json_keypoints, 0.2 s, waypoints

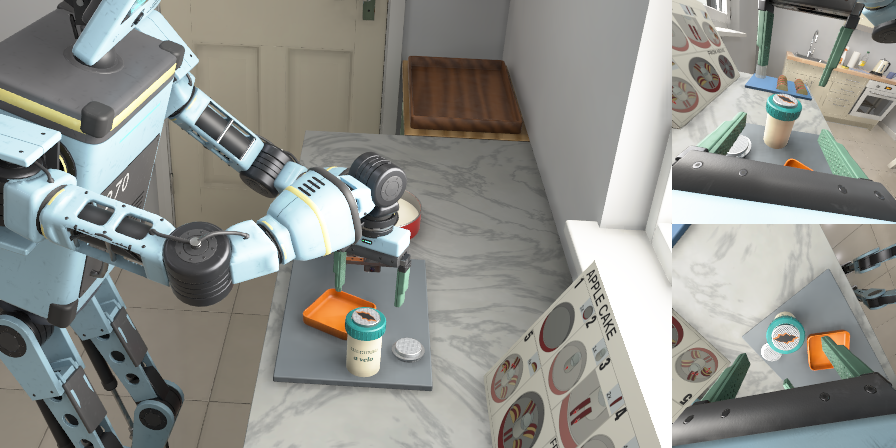R 577 -104 184, 0 -1 -100, -97 24 0, 100. L 561 -13 125, 13 -97 -20, -99 -13 -1, 100. Camera 775 -1301 1045, -18 84 -52, 97 23 3
{"right": {"points": [577.1, -103.0, 303.5, 634.9, -118.3, 183.5, 518.4, -89.9, 183.6]}, "left": {"points": [546.2, 103.9, 149.2, 501.9, -20.2, 124.3, 620.9, -4.9, 125.2]}}

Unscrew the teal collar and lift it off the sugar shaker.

{"right": {"points": [575.2, -102.4, 289.5, 633.1, -117.5, 169.5, 516.5, -89.2, 169.6]}, "left": {"points": [548.0, 89.4, 136.3, 503.9, -34.8, 111.3, 622.9, -19.4, 112.2]}}
